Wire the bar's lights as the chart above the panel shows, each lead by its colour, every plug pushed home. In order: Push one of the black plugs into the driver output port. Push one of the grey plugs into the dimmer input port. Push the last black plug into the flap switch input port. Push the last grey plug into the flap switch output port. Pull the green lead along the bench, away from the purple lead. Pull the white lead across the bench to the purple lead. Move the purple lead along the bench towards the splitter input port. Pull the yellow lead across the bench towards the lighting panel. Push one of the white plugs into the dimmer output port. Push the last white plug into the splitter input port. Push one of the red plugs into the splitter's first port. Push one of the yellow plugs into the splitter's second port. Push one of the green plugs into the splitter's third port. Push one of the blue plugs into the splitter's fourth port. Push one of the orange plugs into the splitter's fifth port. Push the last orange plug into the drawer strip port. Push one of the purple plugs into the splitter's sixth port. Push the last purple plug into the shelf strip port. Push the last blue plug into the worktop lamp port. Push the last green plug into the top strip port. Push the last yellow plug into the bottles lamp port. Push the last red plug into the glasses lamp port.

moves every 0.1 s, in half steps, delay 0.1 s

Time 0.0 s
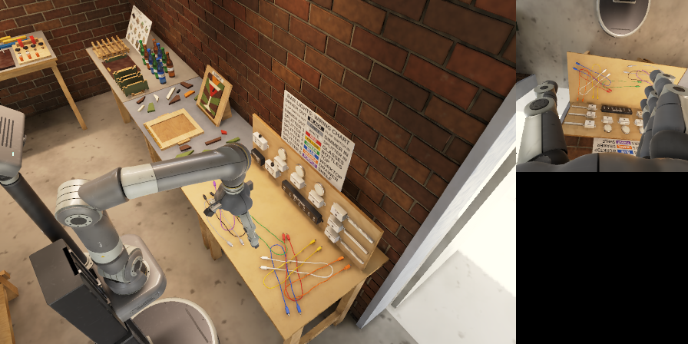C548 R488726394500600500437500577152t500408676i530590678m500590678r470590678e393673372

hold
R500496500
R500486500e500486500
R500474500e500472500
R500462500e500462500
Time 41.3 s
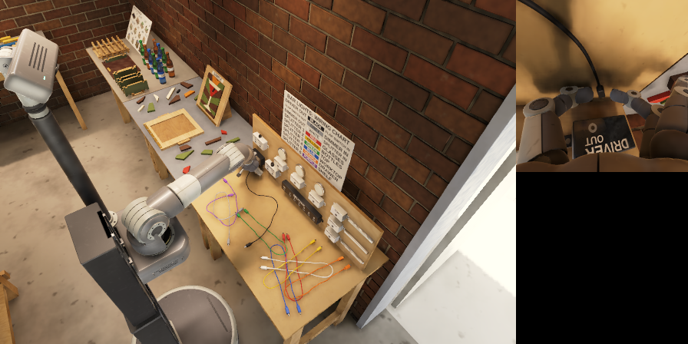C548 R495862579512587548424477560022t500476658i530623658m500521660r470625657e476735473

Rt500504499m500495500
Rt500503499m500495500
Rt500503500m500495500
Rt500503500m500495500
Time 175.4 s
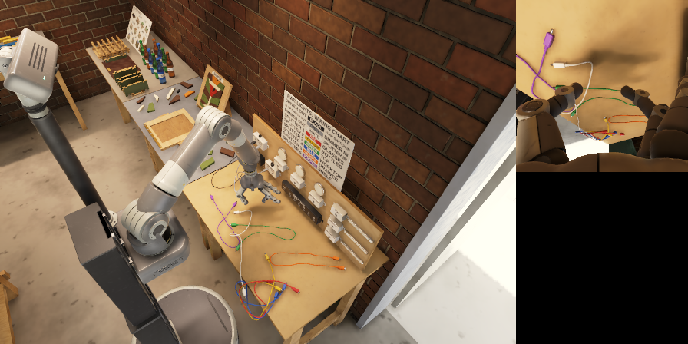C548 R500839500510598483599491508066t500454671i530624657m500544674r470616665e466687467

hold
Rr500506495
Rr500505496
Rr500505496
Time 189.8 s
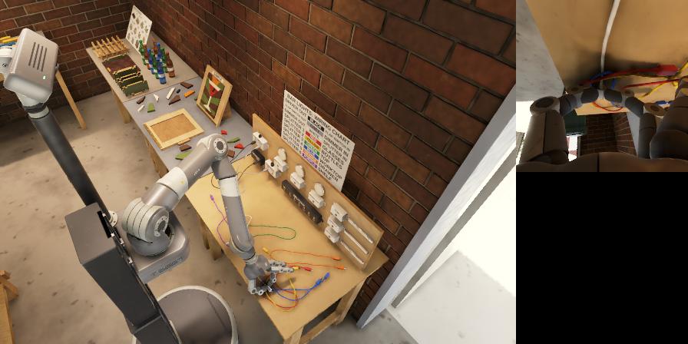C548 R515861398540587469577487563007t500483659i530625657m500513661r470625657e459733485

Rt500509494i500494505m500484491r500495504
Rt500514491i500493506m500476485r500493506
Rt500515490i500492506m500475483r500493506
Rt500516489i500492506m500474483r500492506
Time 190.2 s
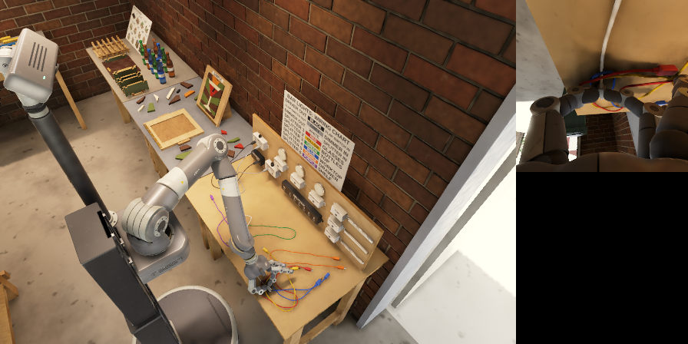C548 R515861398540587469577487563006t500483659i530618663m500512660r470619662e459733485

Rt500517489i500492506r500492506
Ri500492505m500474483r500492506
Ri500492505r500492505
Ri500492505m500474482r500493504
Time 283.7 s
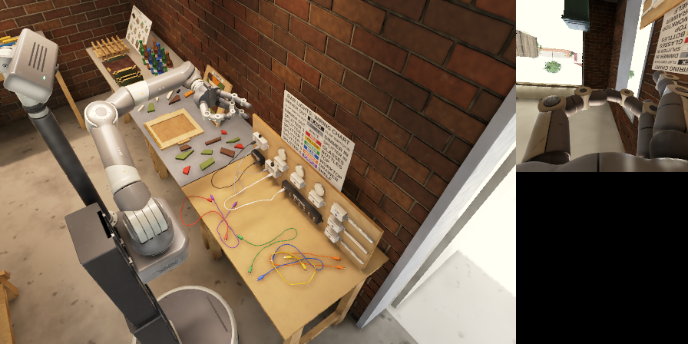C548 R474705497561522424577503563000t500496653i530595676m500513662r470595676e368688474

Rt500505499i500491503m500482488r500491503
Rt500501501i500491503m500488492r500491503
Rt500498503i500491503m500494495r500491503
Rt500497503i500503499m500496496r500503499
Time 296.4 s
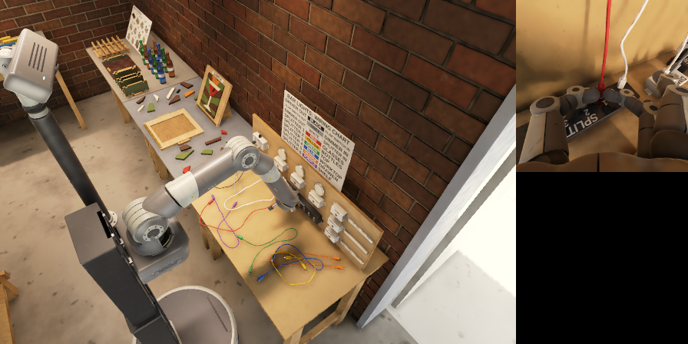C548 R542848514507577564451447569005t500484659i530594676m500512661r470594676e490710454

R508498508t500513492m500480487
R510500509t500514491m500477485
R512500509t500516490m500475483
R513498512t500517489m500474482
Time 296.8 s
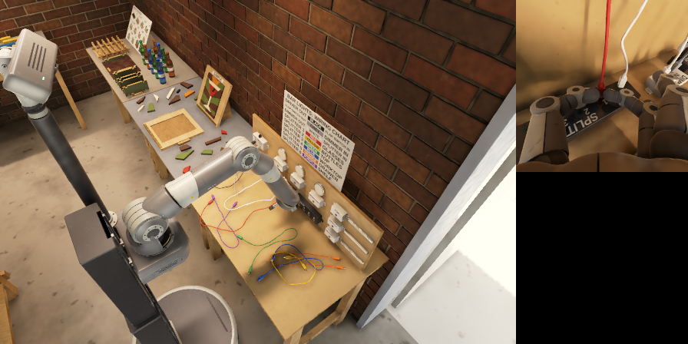C548 R542848514507577564451447569005t500484659i530594676m500512661r470594676e490710454

R515498512
R517500515
hold
R512498509
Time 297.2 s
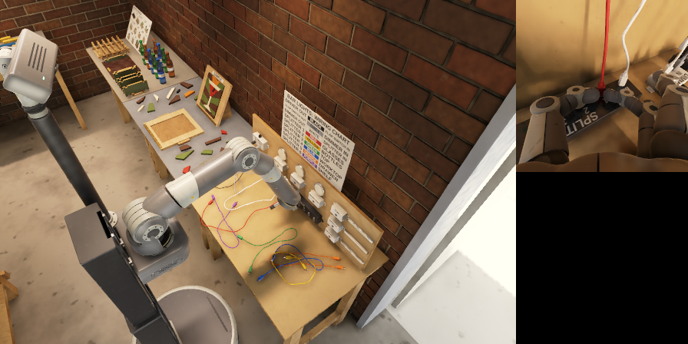C548 R543848515507577564451447569005t500484659i530594676m500512661r470594676e490711454

hold
hold
R507498506t500510494m500483490
R501498502t500502499m500497499
Rt500499500m500501500
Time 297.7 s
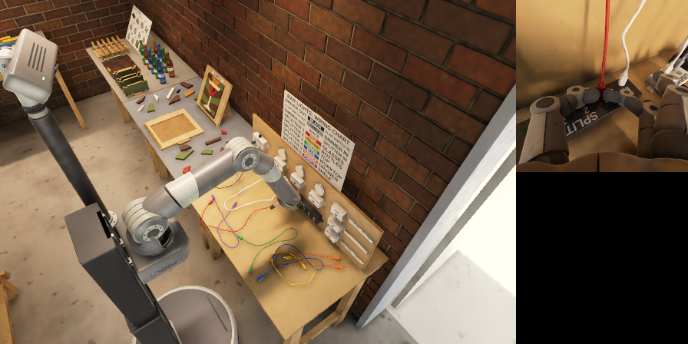C548 R543848515507577564451447569005t500484659i530594676m500512661r470594676e490711454

R501500502502500499500t500497500m500503500
R494508500508504500500t500496500m500504500
R486516498512506501500t500494500i500506497m500507500r500506497
R490512497510504501500i500516492r500518491
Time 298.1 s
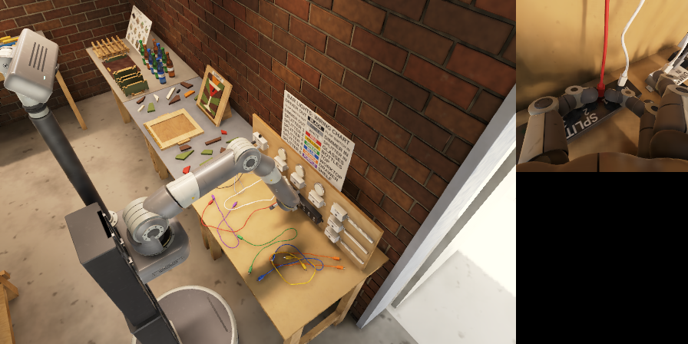C548 R542850516509573567453444568013t500480659i530595676m500516661r470595676e492712452

Rt500498499i500517491r500520489
Rt500500499i500519488m500501499r500516490
Rt500507499i500517487m500495499r500515488
Rt500506500
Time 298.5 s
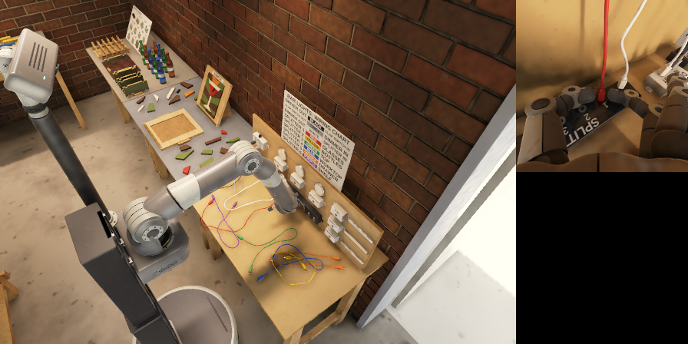C548 R542850516509572569453442567016t500479658i530618662m500518660r470618663e493713451

Rm500495500
Rt500498500m500499500
Rt500504497i500498502m500491495r500498502
Rt500510493i500494505m500482489r500494505
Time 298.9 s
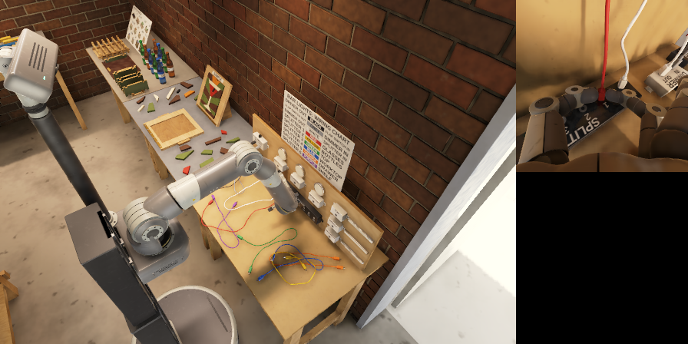C548 R542850516509572569453442567010t500482658i530624657m500515660r470624657e493713451

Rt500515490i500493506m500477484r500493506
R503498503497500505500t500514491i500492506m500478486r500492506
R507496504494500509500t500515492i500492506m500478487r500492506
R511496505i500492506r500492506
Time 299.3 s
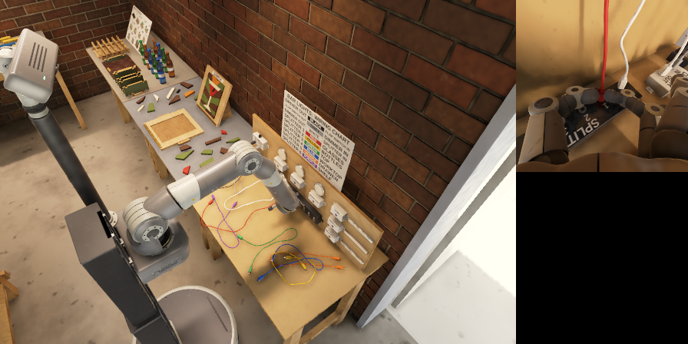C548 R542850516506574567455442568007t500483657i530615665m500513658r470615665e492713452

R514498508501500498500i500492505r500492505
R516498510i500492505r500492505
R518498511503502497500i500492505m500477486r500492505
Ri500492505r500492505
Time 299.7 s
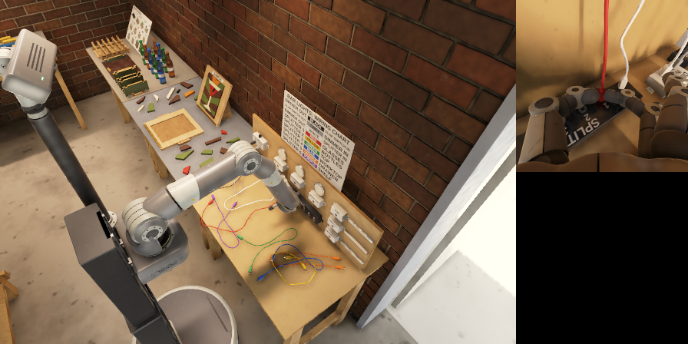C548 R542850516507573567454443568007t500484656i530605671m500513658r470605671e493714452

Ri500491504r500492504
hold
Ri500495502r500496502
Rt500511494i500499501m500482490r500498501
R511498507t500504498i500501500m500493497r500501500
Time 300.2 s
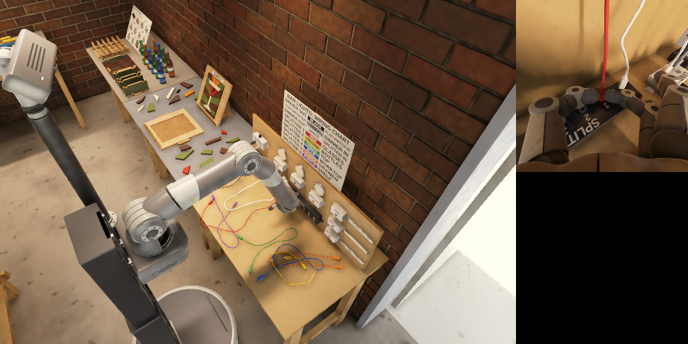C548 R542851516508573568454442567007t500484656i530596676m500513658r470597676e493714452

R503498503t500499500i500502499m500500501r500502499
R502498501t500498500m500502500
R501496498t500497500m500503500
R491486487t500496500m500503499
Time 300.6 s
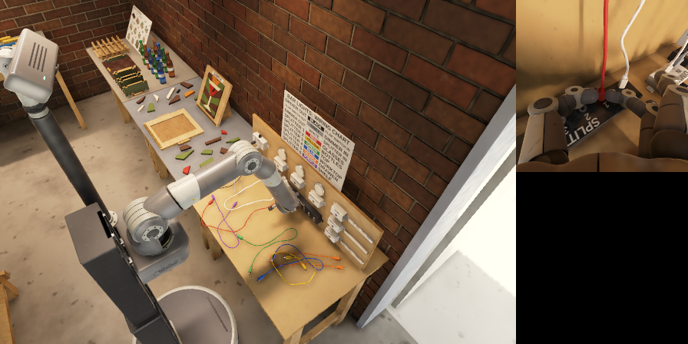C548 R543850516508573568454442568011t500481657i530597675m500516659r470598675e493713451

R480474472t500494500i500513493m500506500r500513493
R474464456501502498500t500495501i500517490m500505501r500516490
R468462442499508498500t500497501i500516490m500504501r500516489e487440488
R459464425494518498500i500514490m500502501r500513490
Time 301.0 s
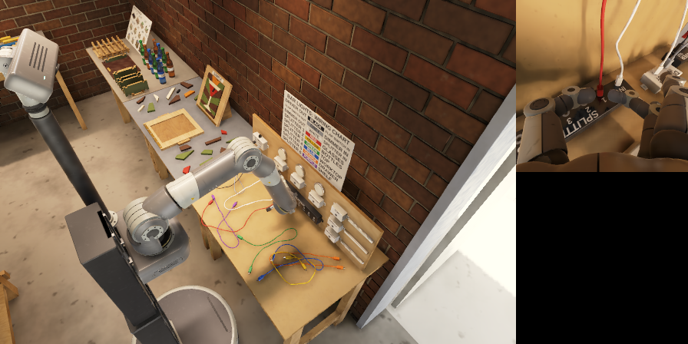C548 R538844508510573568455443568021t500476657i530610668m500521659r470611668e491702449

R455468412490528497500i500511492r500511492
R457472402489538495500i500508494r500507494
R465476396487544495500r500504497
R485484405485548496500i500501499e456458526
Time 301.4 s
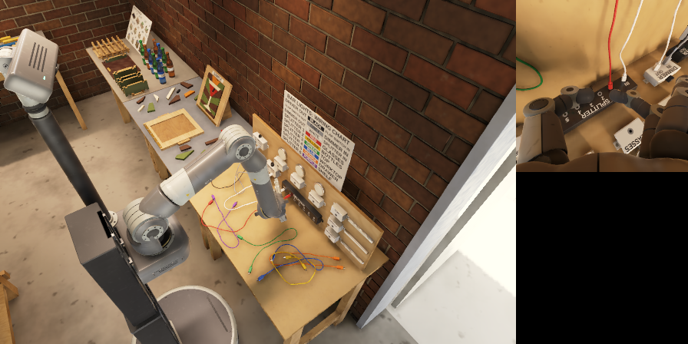C548 R529837488528577558471449581024t500475658i530624658m500522660r470623658e484687448

R510492416484550498500i500501499e457476536
R527500428484552500500e460488541
R538506433482554499500i500502498e462498544
R541506438481554501500e461506546
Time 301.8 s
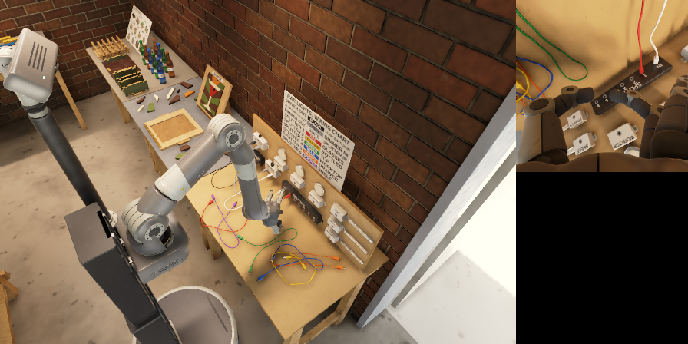C548 R532836469546582535504459591024t500475658i530623659m500522660r470625657e476684455

R543506439483552502500
R543504439483552504500
R545506439482554506500i500503497
R547506440484554506500
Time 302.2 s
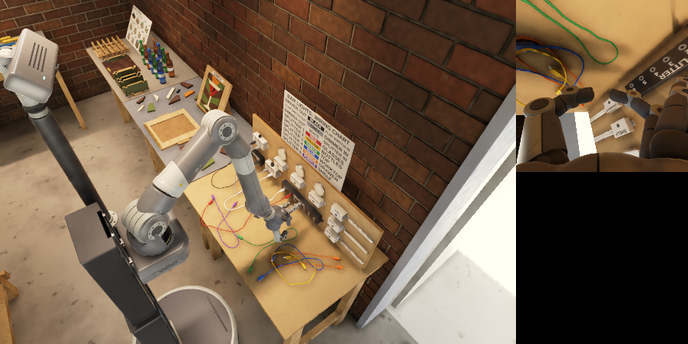C548 R542837455551586504541471587024t500475658i530623659m500522660r470624657e470687463

R547506440485552509500
R545512437487552511500
R542524434487550509500
R535542437490540508500
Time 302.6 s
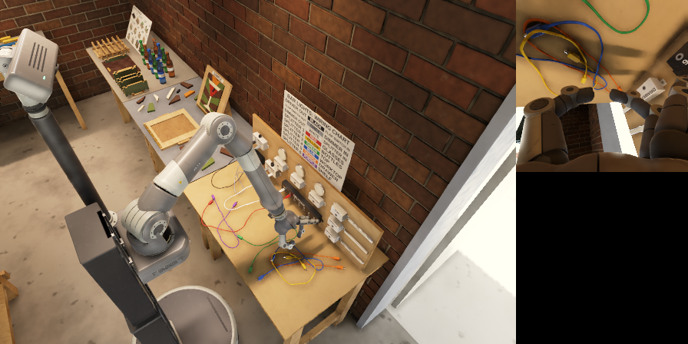C548 R551840440541588477573483566024t500475658i530622659m500522660r470624657e471697469

R528554441492532508500
R519552451495522505500
R510538468498512501500
R502520484
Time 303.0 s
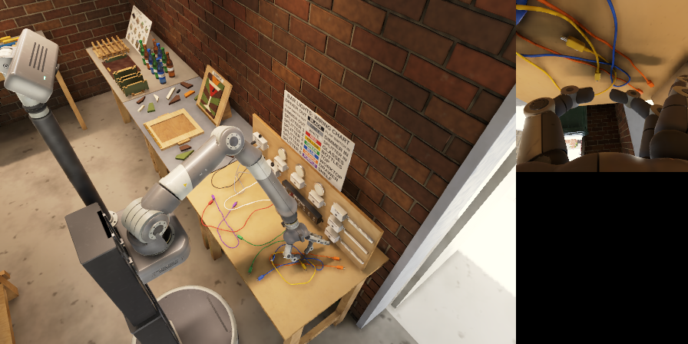C548 R556850428530589465586490549024t500475658i530622659m500522660r470624657e478711468

R501506496500500500500
hold
hold
hold
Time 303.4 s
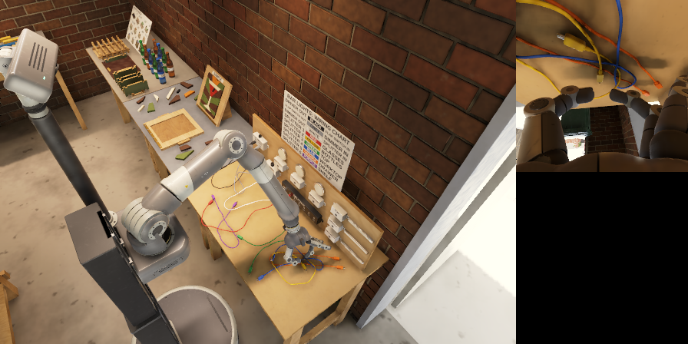C548 R556852427529589465587491549024t500475658i530622659m500522660r470624657e479711468

R503516495
R506532491500498500500
R506538493
R505532497501498498500
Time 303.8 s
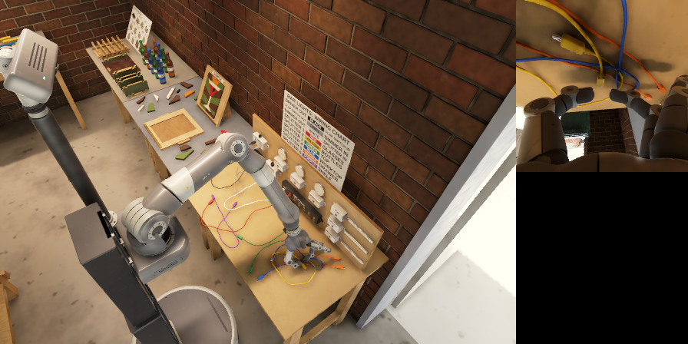C548 R557858425530589465586491549024t500475658i530622659m500522660r470624657e481716467

R501528498
R500524500
R500514500
hold
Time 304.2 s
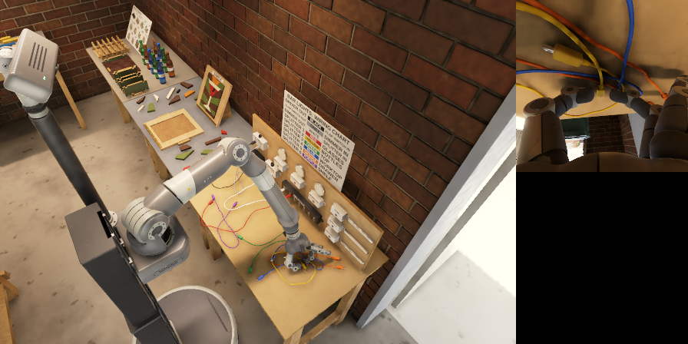C548 R557863425530589465586490550024t500475658i530622659m500522660r470624657e482721467

hold
Rt500504500i500502498m500496500
Rt500505500m500495500
Rm500495500
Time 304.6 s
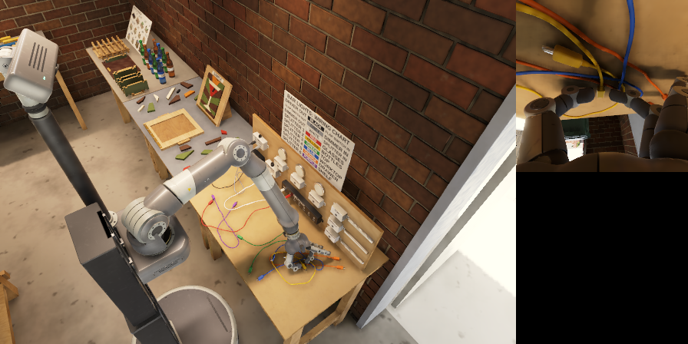C548 R557863425530589465586490550018t500478658i530622660m500520660r470624657e482720467

Rt500504500i500503497m500495500
Rt500503500m500495500
Rt500503500m500495500
Rt500504500m500495500
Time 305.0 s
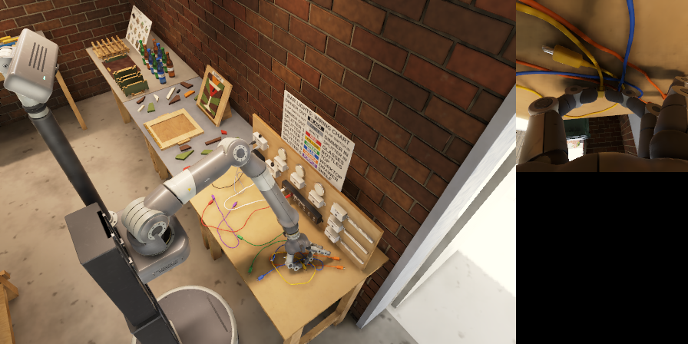C548 R557863425530589465586490550009t500481658i530621660m500514660r470624657e482720467

Rt500499500m500499500
Rt500504497i500502498m500492495r500499501
Rt500509494i500499501m500484490r500495504
Rt500511493i500495504m500483489r500492507
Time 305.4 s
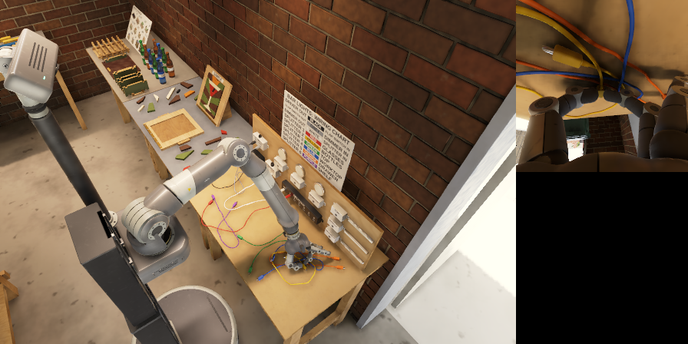C548 R557862425530589465586490550006t500482658i530619662m500512659r470623659e482720467

Ri500494504r500492506
Rt500511494i500493505m500484491r500492506
Rt500508496i500492505m500489495r500492506
Ri500492505r500492505
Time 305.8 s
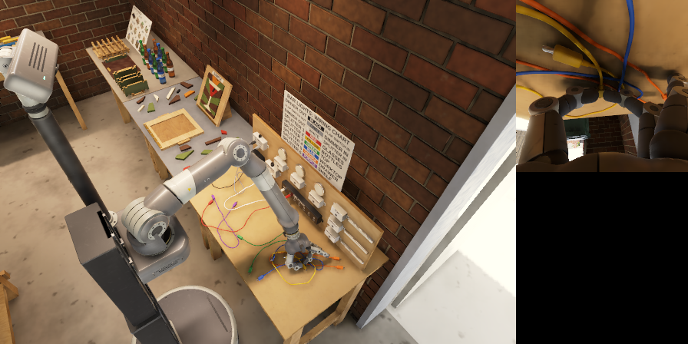C548 R557862425530589465586490550006t500483658i530612667m500512659r470613667e482720467

Ri500492505r500492505
Rt500509495i500492505m500486492r500494504
Rt500510494i500492505m500484490r500493504
R499504498498500501500t500512493i500492505m500481488r500495502
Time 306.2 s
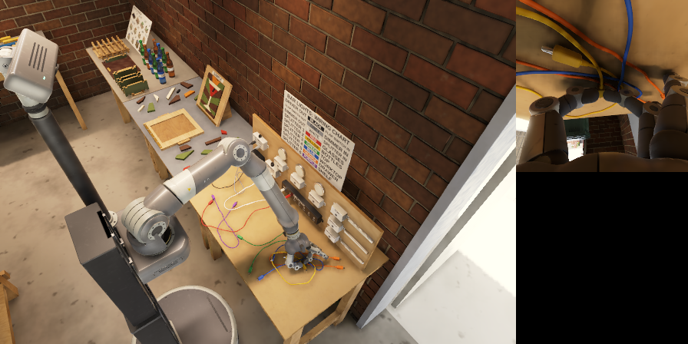C548 R558862425531589465586489550005t500483658i530608670m500512660r470604673e482720467

Rt500514492i500492505m500479487r500498501
Rt500515491m500477485r500497501
Rt500516490i500493504m500476484r500496502
R499504498i500494503
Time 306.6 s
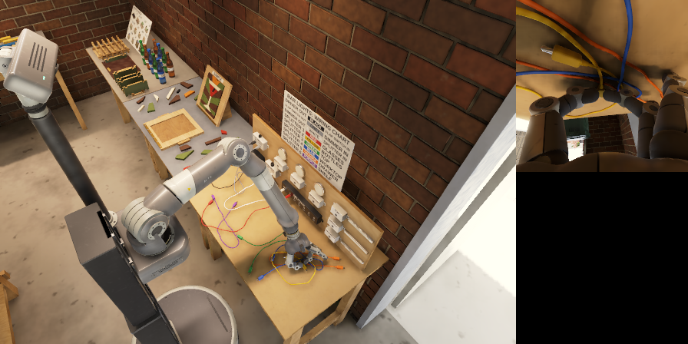C548 R558862425531588465586489550005t500483658i530607670m500512660r470599675e482720467

R499498498r500496501
R499482498i500493504
R501460498i500492504
R502442501t500514491i500493503m500479486r500499501
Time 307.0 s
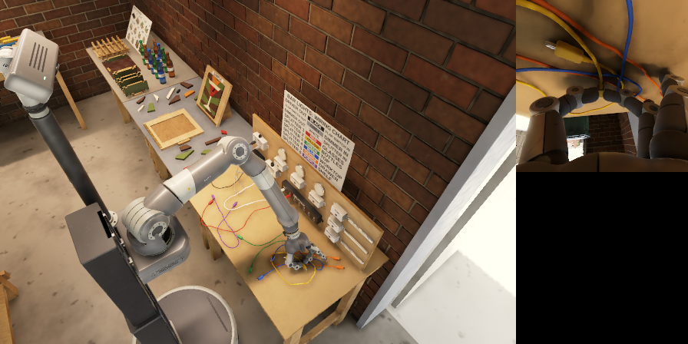C548 R557858425531588465586490550005t500483658i530601674m500511660r470594676e481716467

R500430500495500503500t500511493i500494503m500484490r500497502
R500414500493500504500t500508495i500493503m500488493r500496502
R498400499489500503500t500509494i500496502m500486492r500498501
R499386498484500504500t500511493i500498500m500484490r500501499
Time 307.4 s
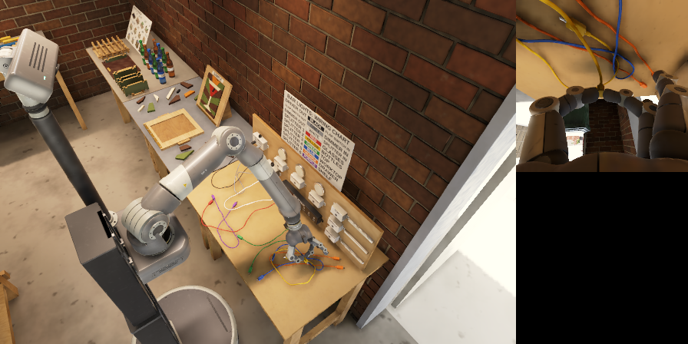C548 R557839425529587461586494551005t500483658i530593677m500511660r470592678e475703468

R498378499484500506500t500513492i500501499m500481488r500502499
R500376500482500506500t500514490m500479486r500502499
R501376498482500506500t500516489m500477484
R498376499482498506500m500476484
